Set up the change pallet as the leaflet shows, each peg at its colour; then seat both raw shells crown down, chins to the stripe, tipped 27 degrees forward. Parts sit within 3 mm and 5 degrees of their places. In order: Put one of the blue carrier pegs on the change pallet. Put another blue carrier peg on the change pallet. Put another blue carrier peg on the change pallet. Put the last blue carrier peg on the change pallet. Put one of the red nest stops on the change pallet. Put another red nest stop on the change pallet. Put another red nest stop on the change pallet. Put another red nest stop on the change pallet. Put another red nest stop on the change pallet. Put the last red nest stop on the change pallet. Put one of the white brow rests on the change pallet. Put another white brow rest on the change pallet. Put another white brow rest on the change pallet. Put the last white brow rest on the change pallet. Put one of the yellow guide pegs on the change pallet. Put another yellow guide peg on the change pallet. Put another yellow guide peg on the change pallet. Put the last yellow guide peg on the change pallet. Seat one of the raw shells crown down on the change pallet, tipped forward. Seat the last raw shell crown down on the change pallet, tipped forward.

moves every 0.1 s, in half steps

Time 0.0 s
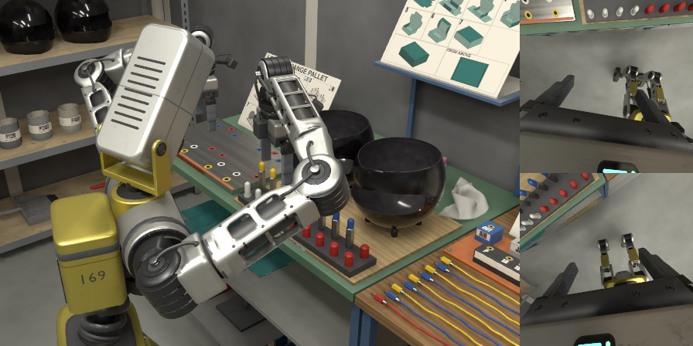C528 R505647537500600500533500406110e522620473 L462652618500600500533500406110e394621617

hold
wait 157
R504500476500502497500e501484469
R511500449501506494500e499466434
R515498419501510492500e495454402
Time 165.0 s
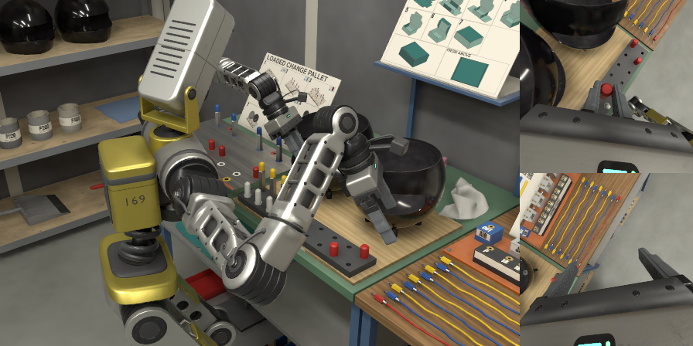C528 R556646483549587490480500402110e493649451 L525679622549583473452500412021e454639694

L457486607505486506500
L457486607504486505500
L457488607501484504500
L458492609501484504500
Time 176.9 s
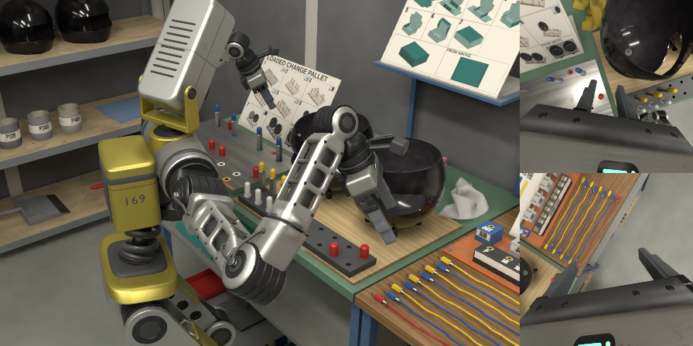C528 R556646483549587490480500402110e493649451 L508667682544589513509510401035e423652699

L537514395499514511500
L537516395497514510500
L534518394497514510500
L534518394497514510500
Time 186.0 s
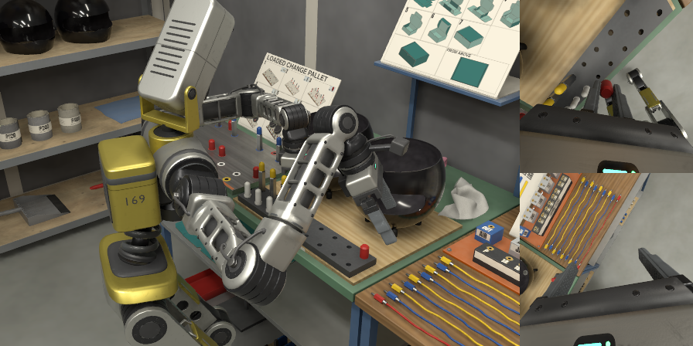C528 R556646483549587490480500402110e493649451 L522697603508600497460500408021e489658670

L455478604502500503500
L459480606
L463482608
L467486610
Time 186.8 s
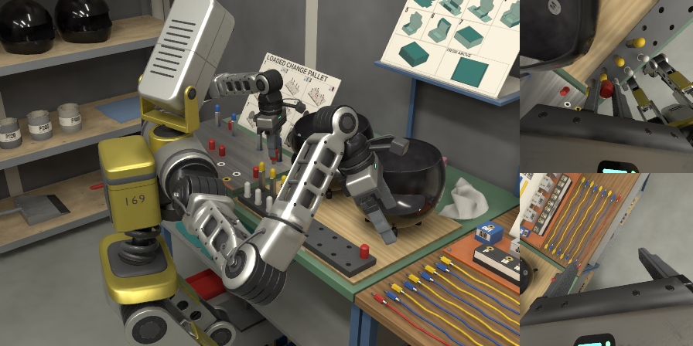C528 R556646483549587490480500402110e493649451 L507690649506600497460500408021e451656696

L485496614e418494519
L488502614e432498510
L490504614
L495506613502500499500
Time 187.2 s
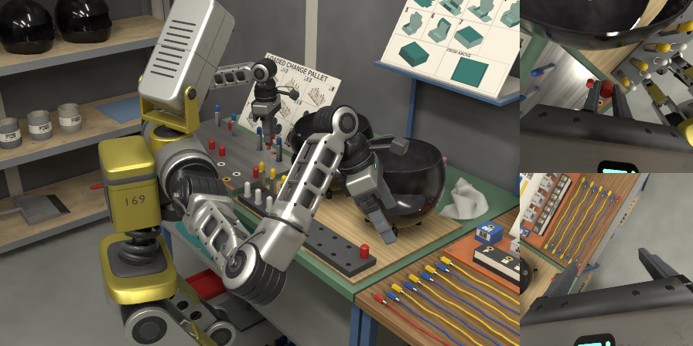C528 R556646483549587490480500402110e493649451 L505690674506600497460499408021e436655699

L498510614
L502516613500502497500
L504520612
L510528609
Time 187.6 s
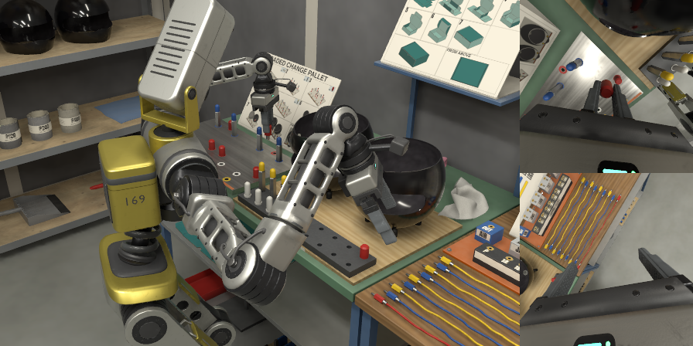C528 R556646483549587490480500402110e493649451 L505693698507600496459499409021e430655699

L514534609500500497500
L518546600
L520558594
L522574580502500499500
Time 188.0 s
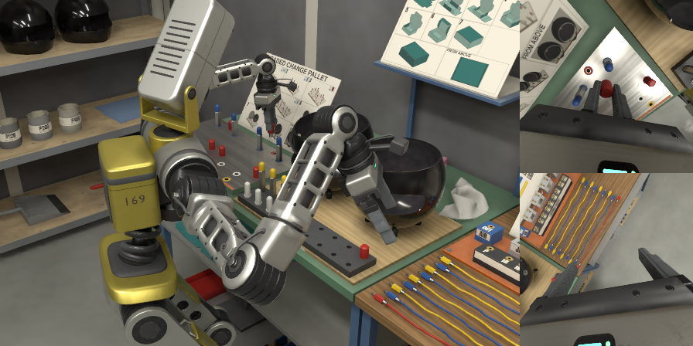C528 R556646483549587490480500402110e493649451 L508703720508600495459499409021e436658699

L519584564e539518495
L514576537
L510558515
L505534503
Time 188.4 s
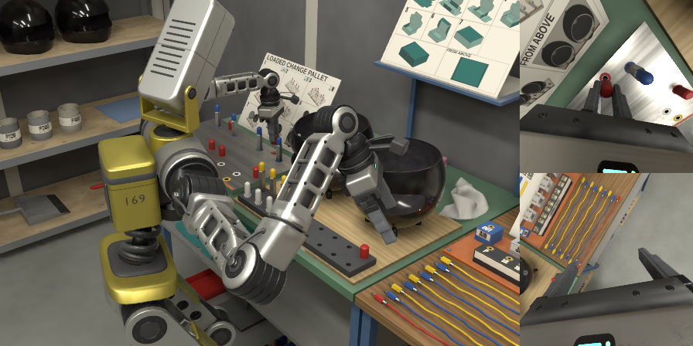C528 R556646483549587490480500402110e493649451 L510717729509600496460499409021e442662698

hold
L502502499499500498500
hold
hold
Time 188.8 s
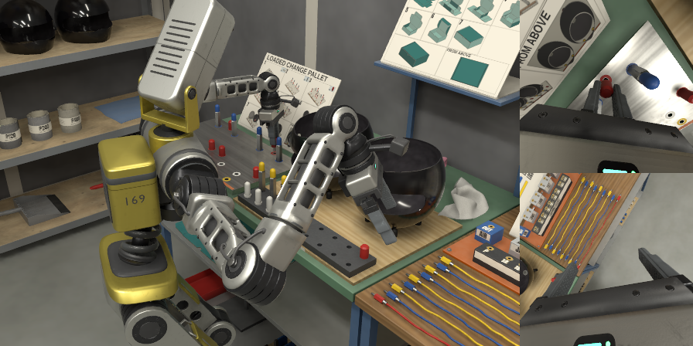C528 R556646483549587490480500402110e493649451 L511720729509599496460500409021e442662698

hold
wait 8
L502506499
L502514499
L500518500
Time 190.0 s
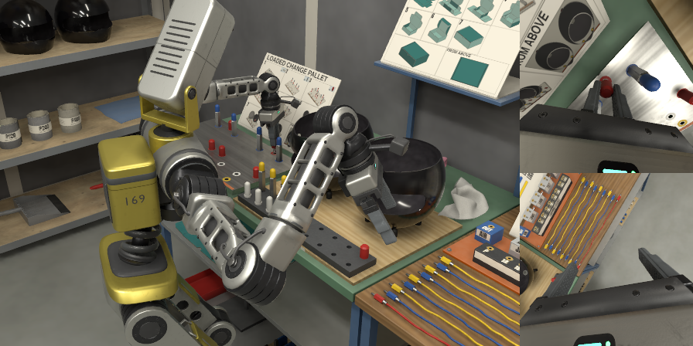C528 R556646483549587490480500402110e493649451 L511721729509599495460500409021e442663698

L498520501
L500526500
L502528499
L502518499
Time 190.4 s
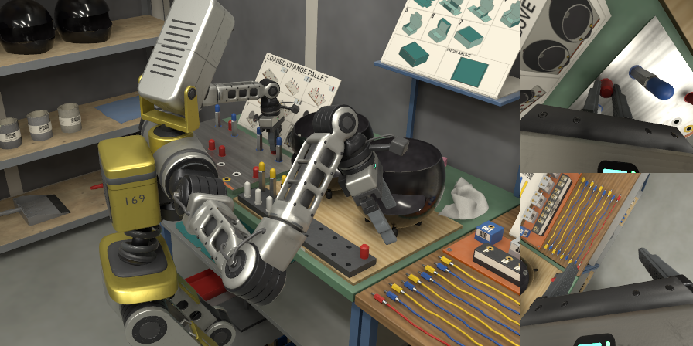C528 R556646483549587490480500402110e493649451 L511726729509599496460500409021e443665698

hold
hold
hold
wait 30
L502504499500500500515
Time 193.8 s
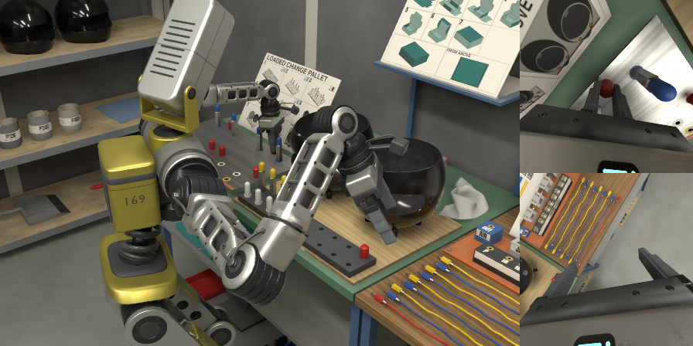C528 R556646483549587490480500402110e493649451 L511727729509599496460500409021e442665698

L502504499500500500514
hold
hold
hold
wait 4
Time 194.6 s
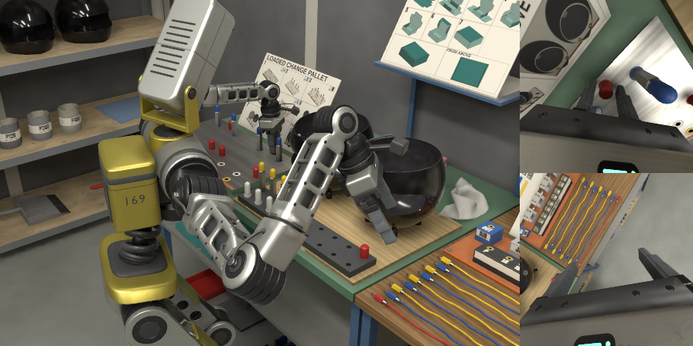C528 R556646483549587490480500402110e493649451 L511727729509599496460500409035e443665697

L499476498
L498448494
L494420479
L489406463499500498500
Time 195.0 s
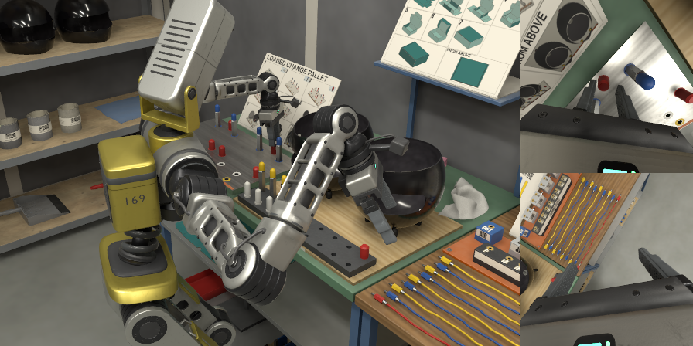C528 R556646483549587490480500402110e493649451 L510717727510599496460500409035e440662698

L484402447
L484410431499498496500
L487420419499498496500
L488430410498498497500
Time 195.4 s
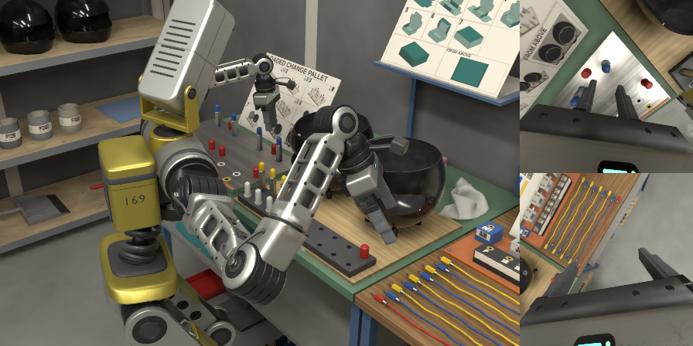C528 R556646483549587490480500402110e493649451 L507698714513599496461501408035e431657699

L493438404496498495500e478482502
L497446398496496495500e488484501
L500454393496496495500e500488500
L506462388496498495500
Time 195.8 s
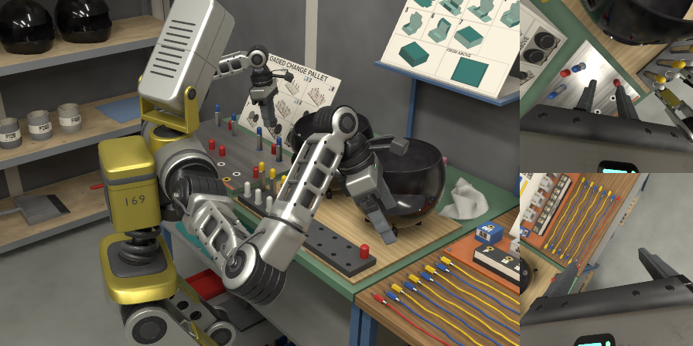C528 R556646483549587490480500402110e493649451 L506686692516599495463502407035e428654700

L511468387497498492500
L514474385497496492500
L517480385495496494500
L522486386495496494500
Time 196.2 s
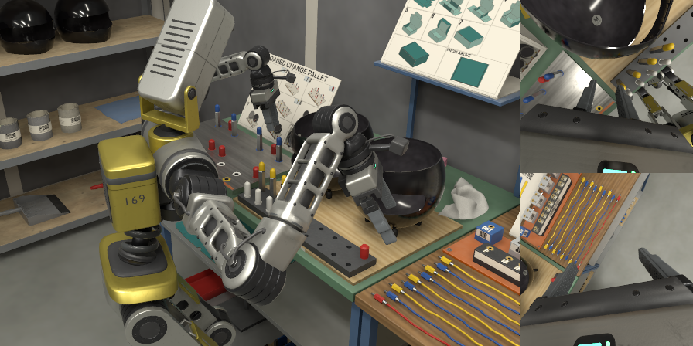C528 R556646483549587490480500402110e493649451 L508680668521597494466502406035e435653699

L527490385497496492500e572494492
L530494385497496492500e580494488
L532500388497496492500e584492477
L536506390497496492500
